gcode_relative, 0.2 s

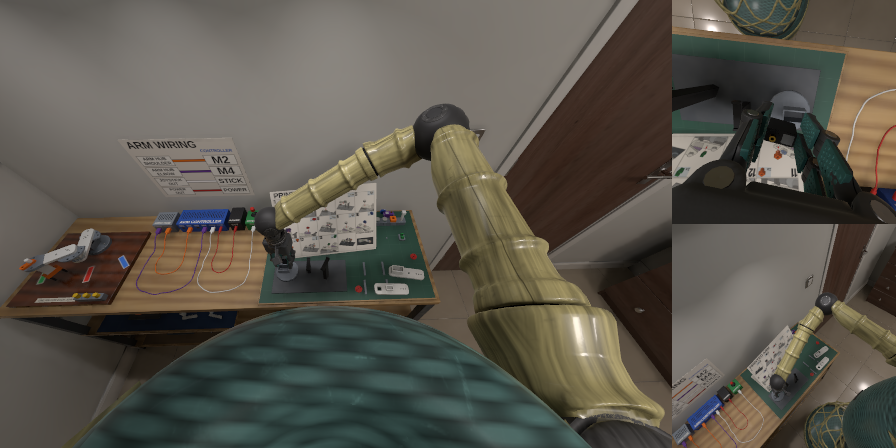R 511 221 144, 0 0 -100, 9 100 0, 39. Head 4 52. Camera 125 5 883, 61 4 -79, 7 -100 0

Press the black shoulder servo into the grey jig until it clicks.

G91 G1 X-3.4 Y14.0 Z-14.1 A0.0 B0.1 C6.8 S29.0
